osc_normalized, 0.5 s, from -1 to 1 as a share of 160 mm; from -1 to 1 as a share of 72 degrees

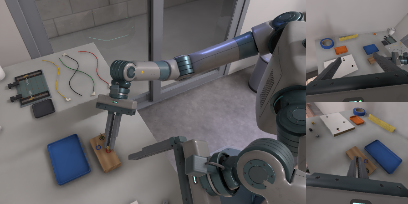R 598 299 41, -2 72 -70, 100 2 0, 7. L 408 503 264, 74 9 -66, 41 -85 34, 128. Camera 323 690 762, 19 -64 -74, -96 -29 0

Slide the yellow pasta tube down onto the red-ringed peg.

[-0.001, -0.031, 0.038, 0.000, 0.000, 0.000, 0.65, 0.000, 0.000, 0.000, 0.000, 0.000, 0.000, -1.00]
